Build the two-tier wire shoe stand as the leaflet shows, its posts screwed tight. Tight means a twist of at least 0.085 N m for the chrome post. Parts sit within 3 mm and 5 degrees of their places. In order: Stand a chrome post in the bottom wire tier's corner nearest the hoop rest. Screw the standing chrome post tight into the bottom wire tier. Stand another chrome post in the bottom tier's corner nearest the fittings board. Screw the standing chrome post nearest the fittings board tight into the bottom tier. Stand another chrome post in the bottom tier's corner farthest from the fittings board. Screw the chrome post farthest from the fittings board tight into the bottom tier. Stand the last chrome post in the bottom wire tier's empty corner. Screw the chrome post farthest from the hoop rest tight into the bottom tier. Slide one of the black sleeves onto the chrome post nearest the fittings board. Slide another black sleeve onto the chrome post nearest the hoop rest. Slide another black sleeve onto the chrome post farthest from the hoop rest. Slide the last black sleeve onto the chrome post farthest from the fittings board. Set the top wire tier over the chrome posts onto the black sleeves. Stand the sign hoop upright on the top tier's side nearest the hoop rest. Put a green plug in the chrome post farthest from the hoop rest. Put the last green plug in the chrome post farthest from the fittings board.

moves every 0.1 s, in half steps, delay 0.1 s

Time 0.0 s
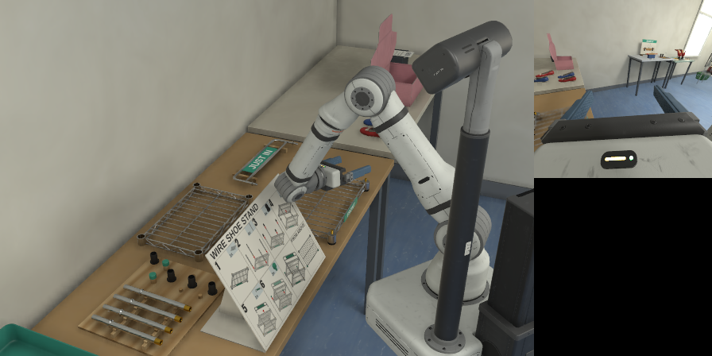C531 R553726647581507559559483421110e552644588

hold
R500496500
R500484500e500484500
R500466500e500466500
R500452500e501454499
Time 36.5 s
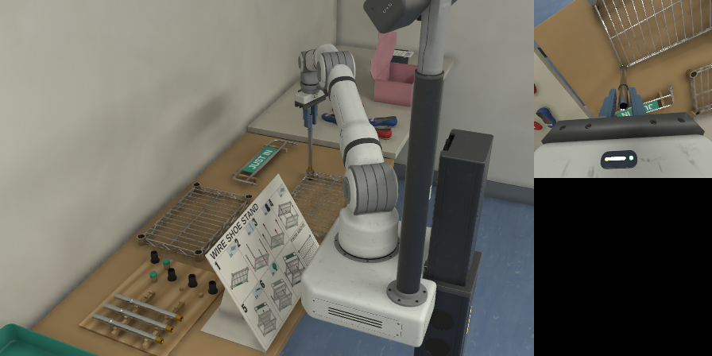C531 R528745751499600501436501423023e540659662

R500500500501386498500
R500498500501386498500
R500500500501386498500
R500500500500386497500
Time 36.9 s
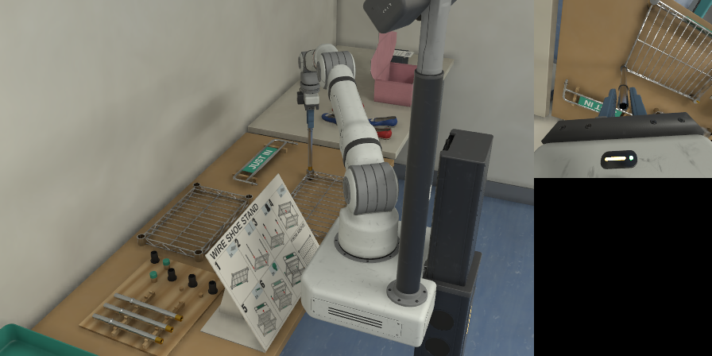C531 R528745751499600501514501401023e540659662

R500500500500386497500
R500500500500386500500
R500500500500386500500
R501500498501392498500
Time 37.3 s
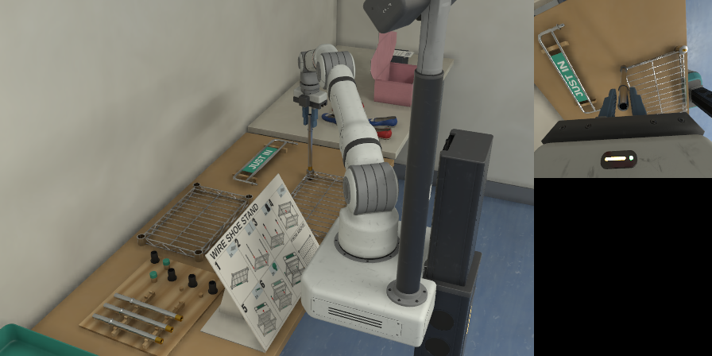C531 R528746752499600501583501444023e540660662

R500500500501432498500
R500498500500474500500
hold
hold
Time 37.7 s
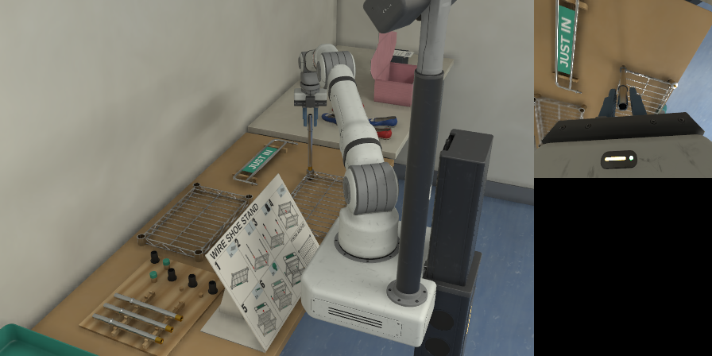C531 R528746751499600501600501493023e540659662

R500500500500504500486
R500500500500514500500
R500500500500548500500
R501500498500584500500
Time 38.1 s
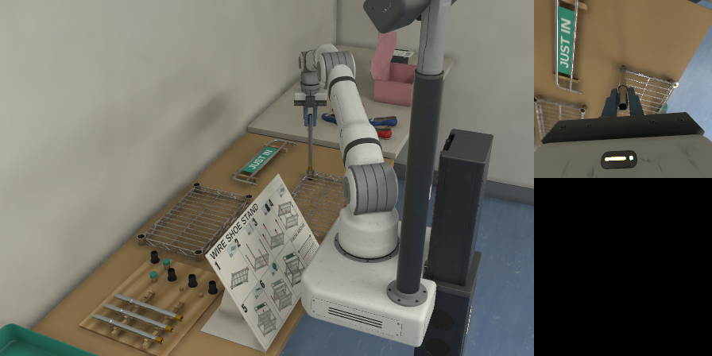C531 R528746752499600501599501489016e540659662

R500500500499604502500
R500500500500606503493
R500500500500606503500
R500500500500606503500
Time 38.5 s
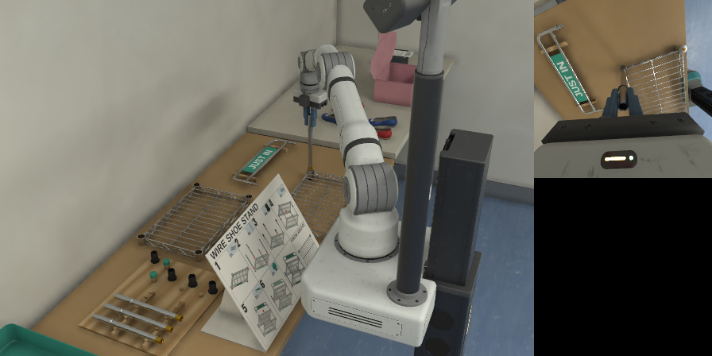C531 R528746751500600501570501429016e540660662

R500500500500608503500
R500500500500608503500
R500500500503606503500
R499500502502606501500
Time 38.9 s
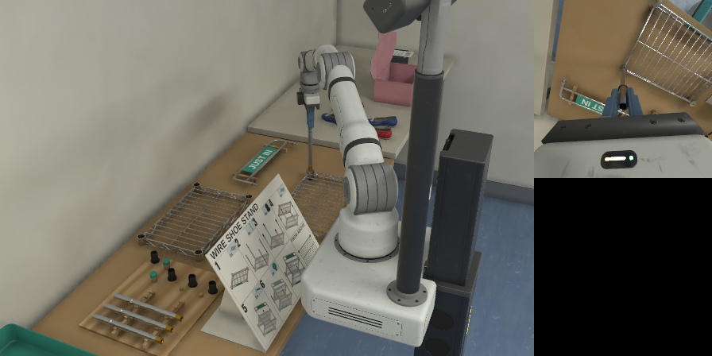C531 R528746751500600500499500400016e540660662

R499500502502606501500
R500500500502608501500
R500500500502608501500
R500500503502606501500
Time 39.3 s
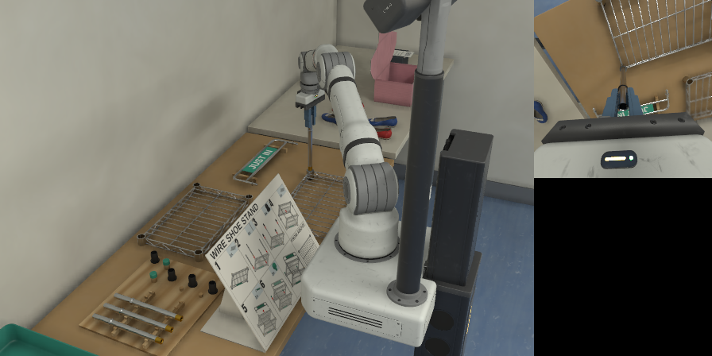C531 R528746751500600500429500430016e540660662

R500500503502606501500
R502500501502606501500
R502500501500606503500
R502500501500608503500
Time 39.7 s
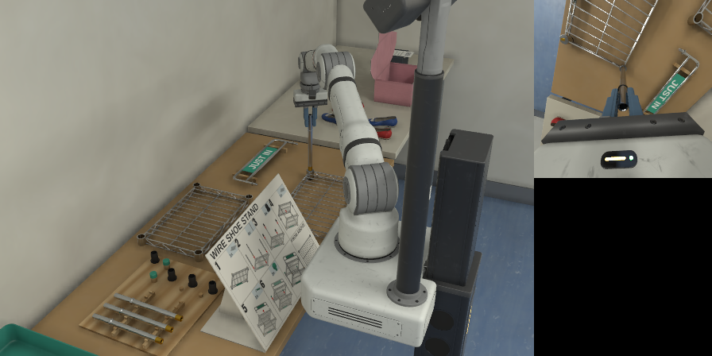C531 R528746751500600501400500500016e540660662

R502500501500608503500
R502500501500606503500
R502500501500606503500
R502500501500606503500
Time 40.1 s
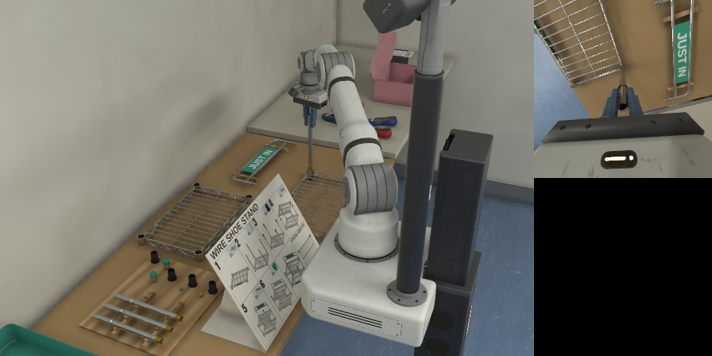C531 R528746751500600501429499570016e540660662

R502500501500608503500
R502500501502608501500
R502500501502606501500
R502500501503606503500
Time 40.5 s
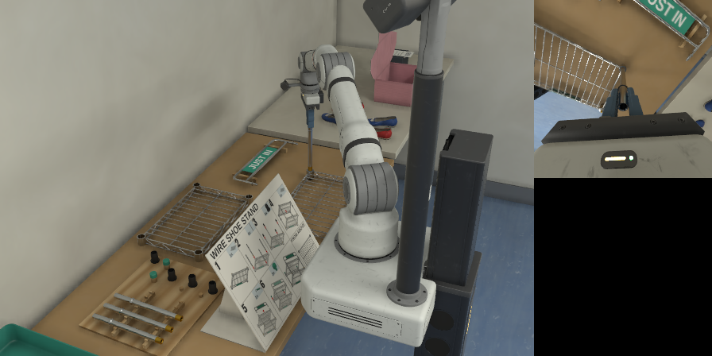C531 R528746751500600500499500600016e540660662

R502500501503606503500
R502500501502606501500
R502500501502608501500
R500500500502600501500
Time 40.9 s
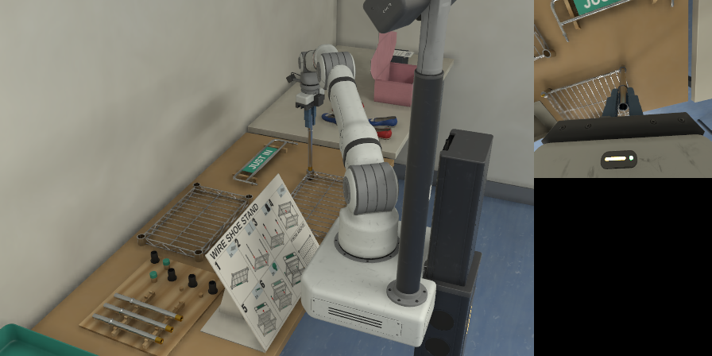C531 R528746751499600501569500572016e540660662

R500500500500564500500
R500500500500524500500
hold
hold
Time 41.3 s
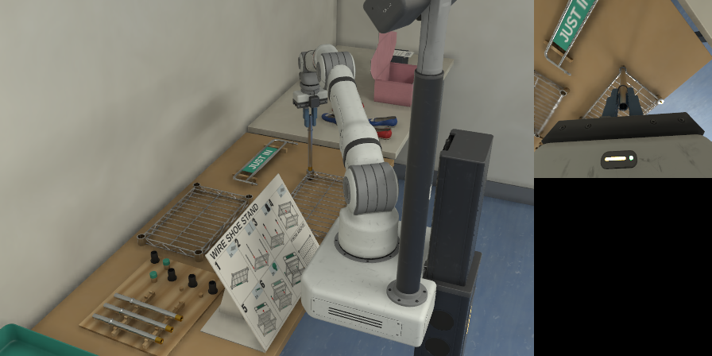C531 R528746751499600501595500532016e540660662

R501500498500496500510
R501500498500486500508
R500500500500450500500
R500500500501414498500
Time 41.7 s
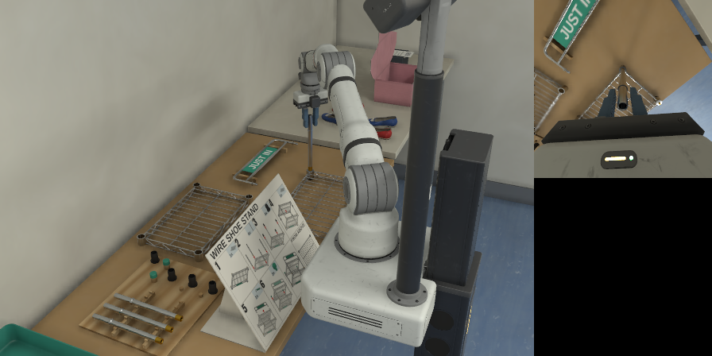C531 R528746751499600501592500539024e540659662

R500500500501394498500
R500498500500390497500
R500500500500390497500
R500500500498390499500
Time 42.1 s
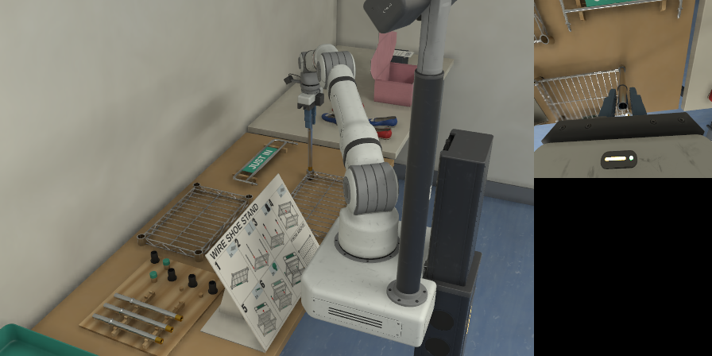C531 R528746752500600501539499592024e540659662

R500500500500390500500
R500500500500390500500
R500500500501390498500
R500500500501390498500
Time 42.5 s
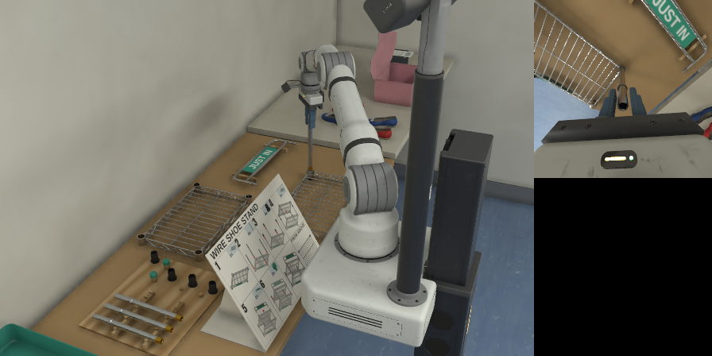C531 R528746751499600501461499592024e540660662

R500498500500390497500
R501498498500390497500
R500500500501390498500
R500500500500390500500
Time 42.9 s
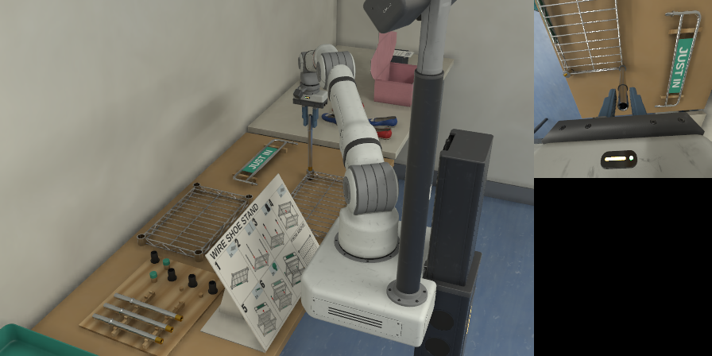C531 R528746751499600501406499535024e540660662

R501500498500390497500
R500500500500390497500
R500498500501390498500
R500500500500390500500
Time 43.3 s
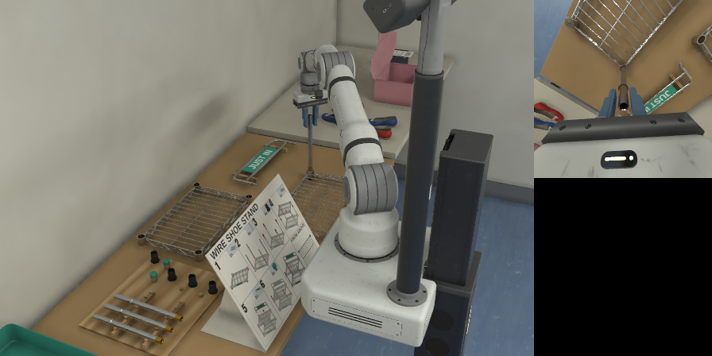C531 R528746751499600501410500457024e540660662

R500500500500390497500
R500500500500390497500
R500500500501390498500
R501500498501390498500
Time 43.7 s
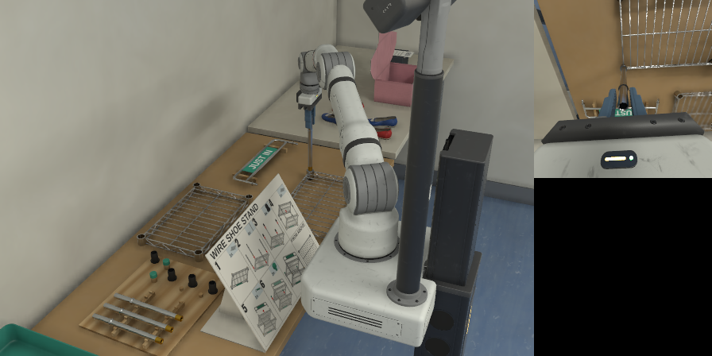C531 R528746752499600501468501405024e540660662

R500498500501390498500
R498498499500390497500
R500500500500390497500
R500500500500398500500
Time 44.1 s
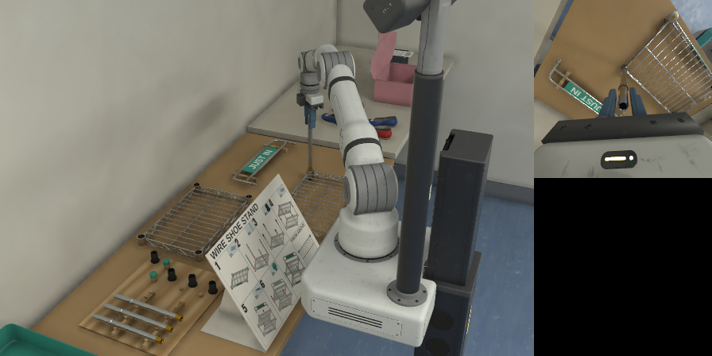C531 R528746751500600501547501411024e540659662

R500500500500436500500
R500500500500476500500
R500500500
R500500500500500500500
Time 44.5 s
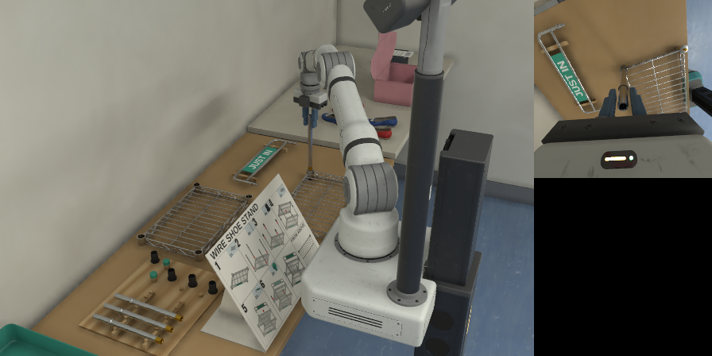C531 R528746751499600501577501436024e540660662

R500500500500500500486
R500500500500504500500
R500500500500514500500
R500498500500550500500
R500498500502586501500
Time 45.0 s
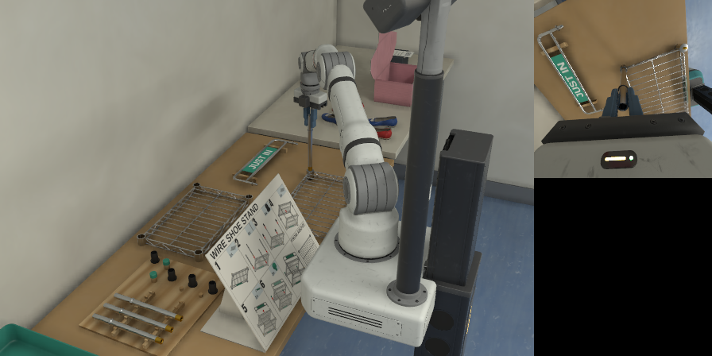C531 R528746751499600501574501433016e540660662

R500498500500604503500
R500498500500608503494
R500500500502610501500
R500500500502610501500
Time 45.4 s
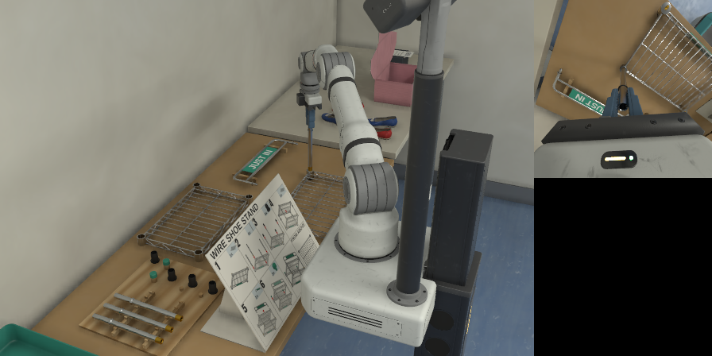C531 R528746751500600500514500401015e540660662

R500500500503610503500
R499500502503610503500
R502500501502610501500
R502500501502610501500
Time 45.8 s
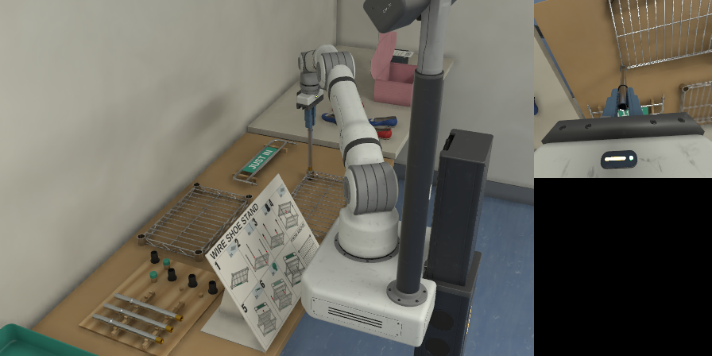C531 R528746751500600501438500421015e540660662

R502500501502608501500
R500500500502608501500
R500500500500610503500
R502500501500610503500
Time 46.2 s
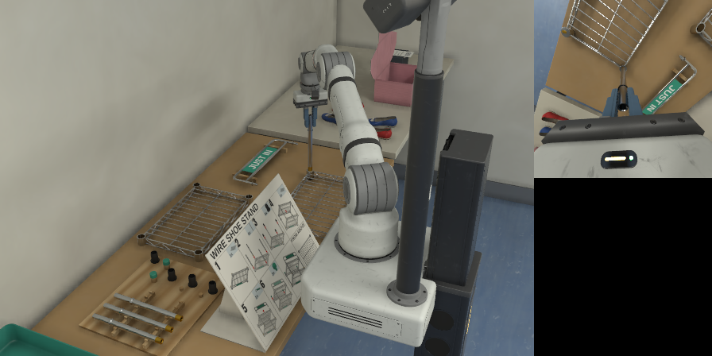C531 R528746751500600501401500489015e540660662

R502500501500610503500
R502500501500610503500
R502500501500610503500
R502500501500610503500
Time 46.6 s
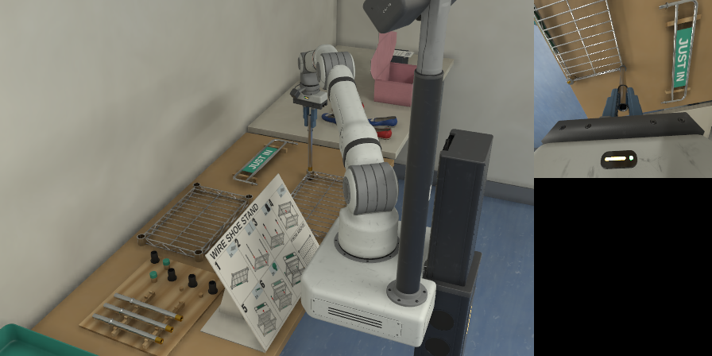C531 R528746751500600501423499564015e540660662

R502500501500608503500
R502500501502604504500
R502500501503586503500
R502500501502560501500
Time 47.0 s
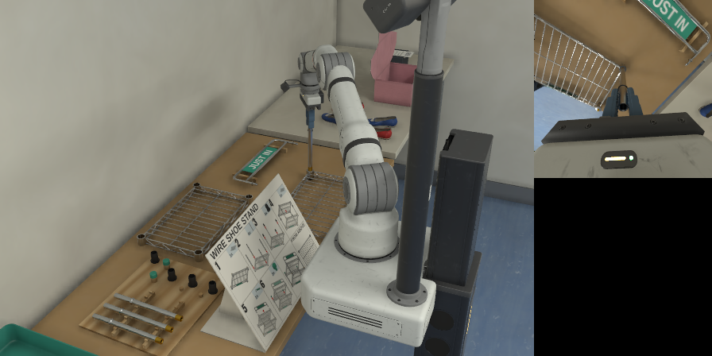C531 R528746751500600500491500600015e540660662

R502500501502532501500
hold
hold
R502498501503500500517
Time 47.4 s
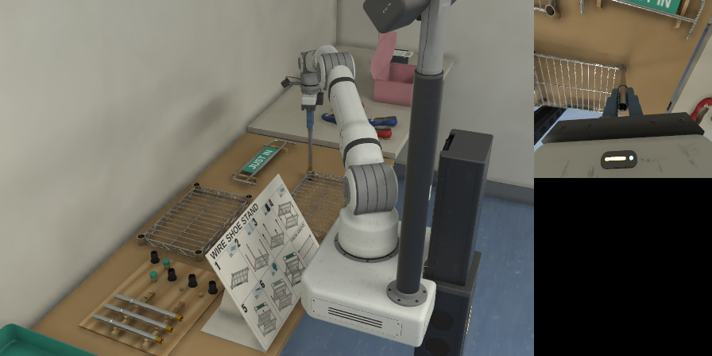C531 R528746751499600500520500598015e540660662

hold
hold
R500500500
hold
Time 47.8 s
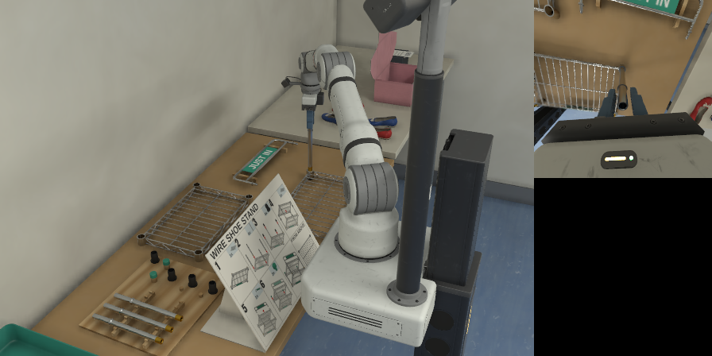C531 R528746752499600501520499598030e540660662

hold
R500496500
R498474499
R500448497
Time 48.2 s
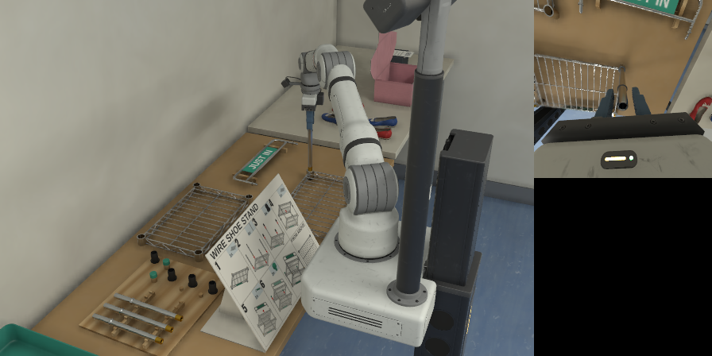C531 R528746752499600502520499598032e540659662

R496420492497498500500
R490410481497494500500
R470426454492484501500
R454448425489474501500
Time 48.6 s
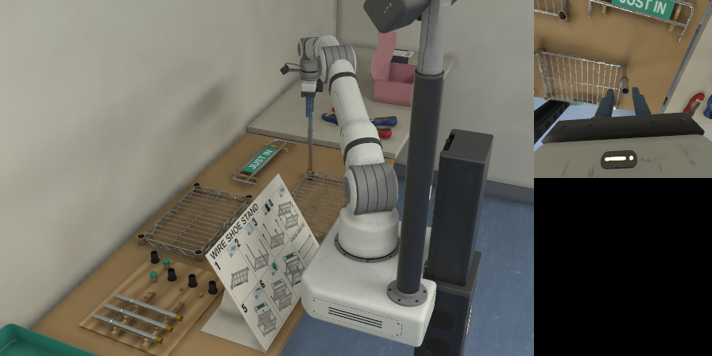C531 R527731750499600500518500598032e540653659

R445466410486468501500
R442472404486466501500
R442484404486464501500
R439494405485464503500
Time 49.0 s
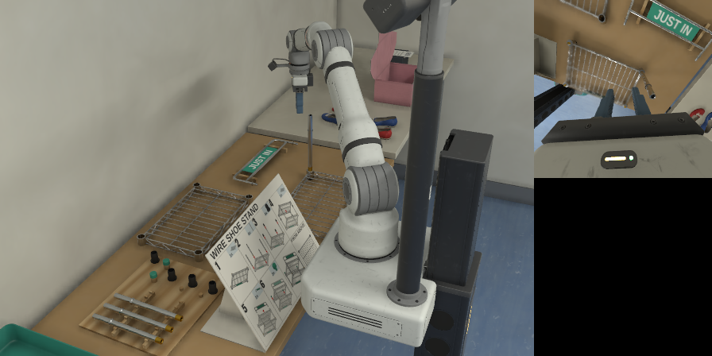C531 R516723732499600492496508600032e535638649

R439506405485464503500
R442516404483462501500
R443524406482462503500
R444530408482464503500
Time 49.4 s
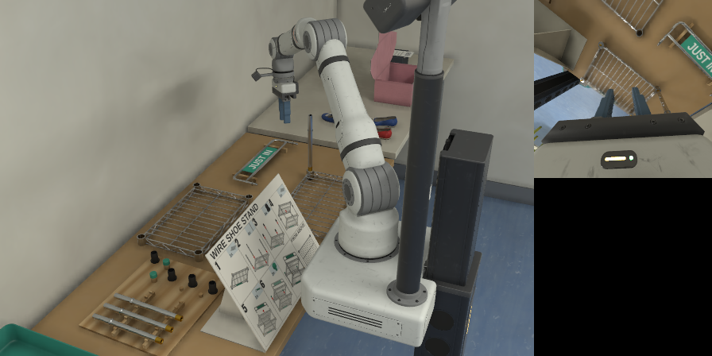C531 R504723712502598481469518593032e530630640

R445532410482464503500
R444532408482462503500
R444532408482462503500
R445532410482462503500
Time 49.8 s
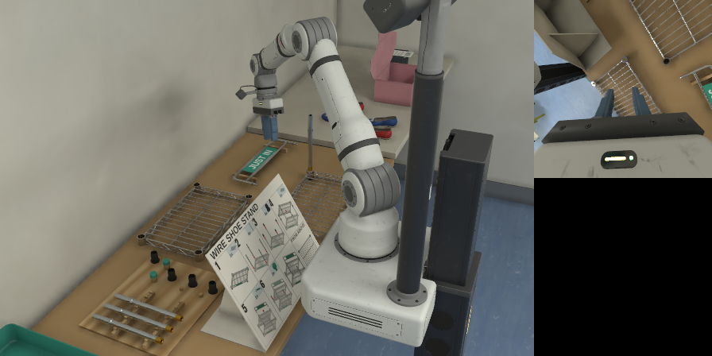C531 R492730692507595470445529578032e522628636

R445532410485462503500
R445532410485462503500
R446530408483460504500
R447530411483460504500
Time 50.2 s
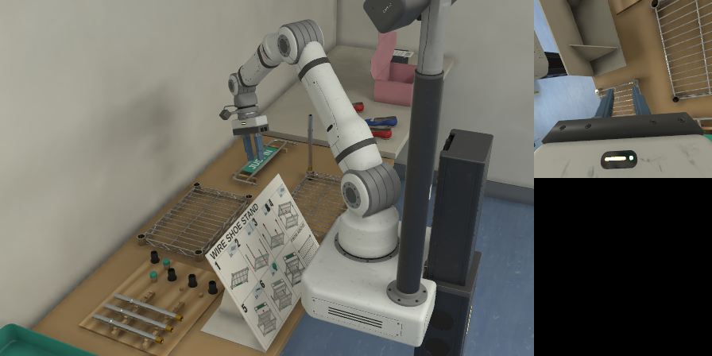C531 R480737673515591462425536556032e513628631

R445530413485460506500
R445532410485460506500
R445532410485460506500
R445532413486460504500
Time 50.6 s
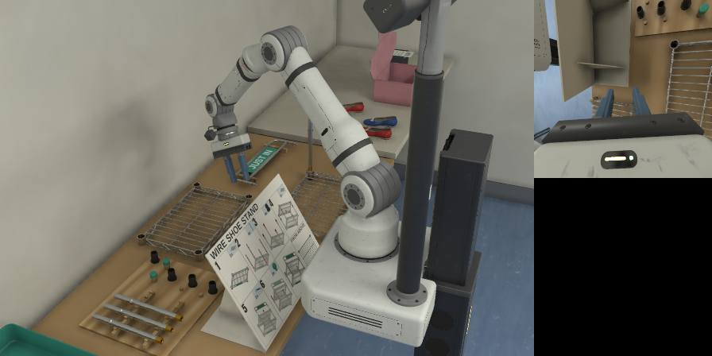C531 R469743653524587458411538527032e502631626

R447530414486460504500
R445530413486458507500
R445530413486458507500
R445532413486460507500
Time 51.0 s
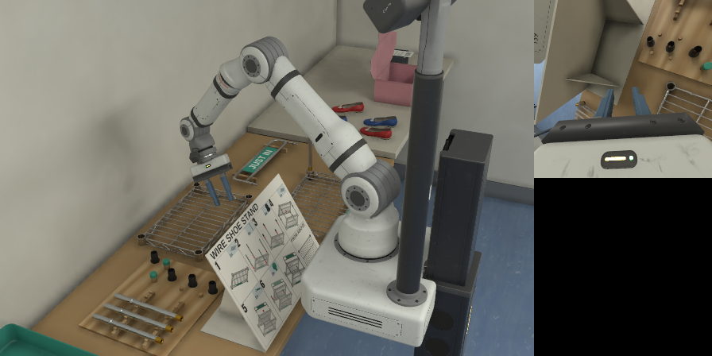C531 R457750635534584458407536495032e490635618

R444532414488460508500
R444532414489460509500
R444532414488460511500
R444532414487460510500
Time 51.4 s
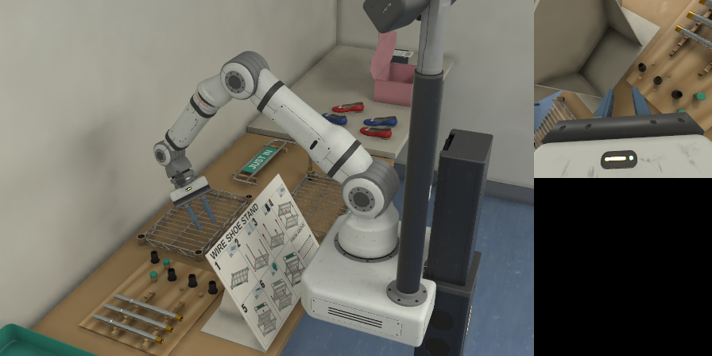C531 R446757616542583462411529464032e479641608

R444532414488460511500
R443532413488460511500
R444532414488462511500
R443532416490462512500
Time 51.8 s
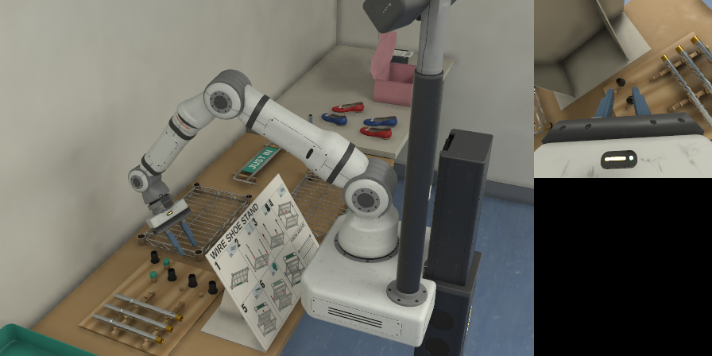C531 R434764597546583468424518437032e469648596

R441532414488462514500
R443534416488464514500
R451542425490468512500
R459552440493474512500
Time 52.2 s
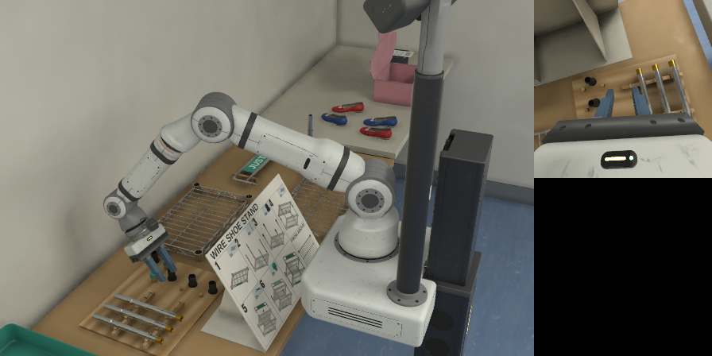C531 R422771579547585475444506417032e462657584

R475554464495486509500
R490546487
R498526499499500502500
R500510500
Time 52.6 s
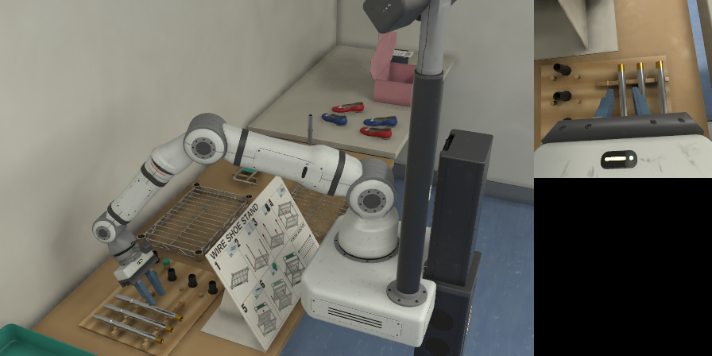C531 R416782571545586477454500411032e457667578

hold
hold
hold
R507518501
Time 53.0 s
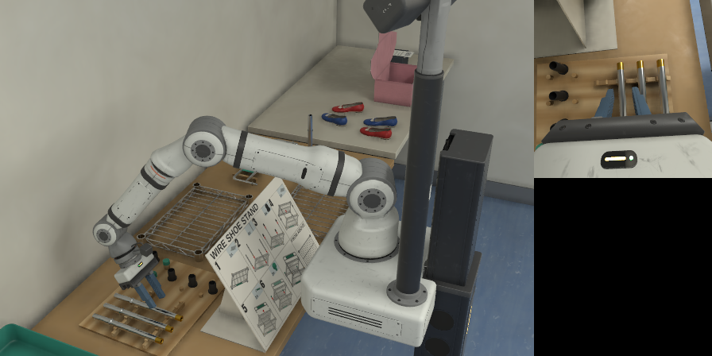C531 R416783571545586477454500411032e457668578

R514536499
R513544497
R506540500
R500536500
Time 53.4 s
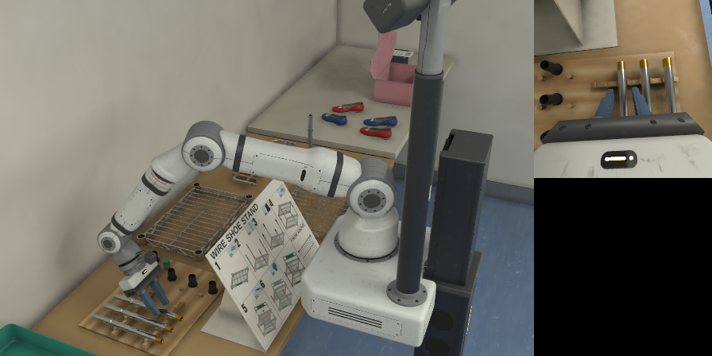C531 R418790570545586477454500411032e456671578

R500532500
R500518500
hold
hold
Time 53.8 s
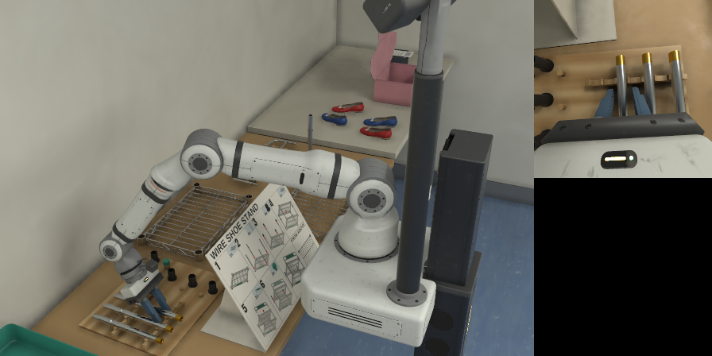C531 R418796570545586477454500411032e455676578

hold
hold
R500500500500500500468
hold
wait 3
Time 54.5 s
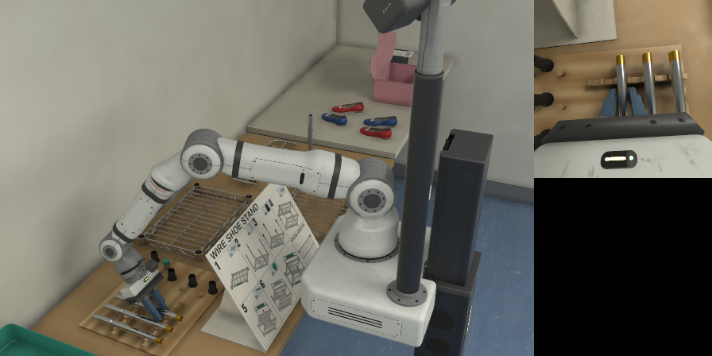C531 R418796570545586477454500411018e455676578

hold
hold
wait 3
R500474500
R502446501
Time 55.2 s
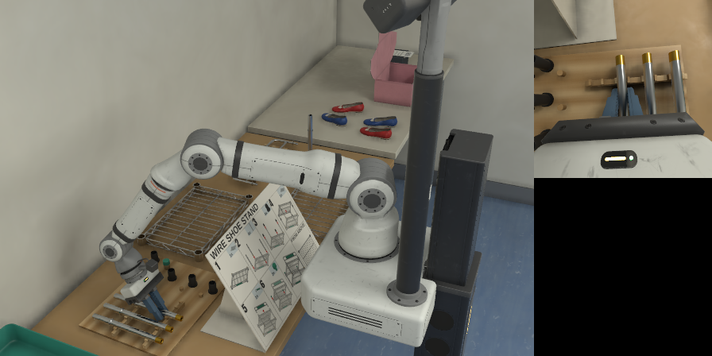C531 R418796570545586477454500411015e455676578

R507428514503500503500
R514428533506498505500
R525446563513494513500
R535468589519490518500
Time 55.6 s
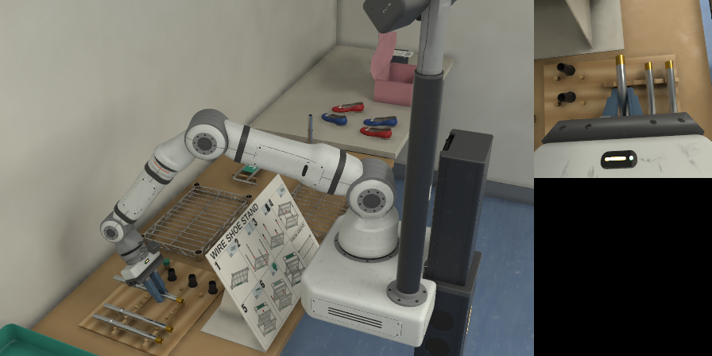C531 R420782575542588480455501411015e458664579

R542482603522488521500
R542486606520486522500
R542486606519486524500
R541486607519486524500
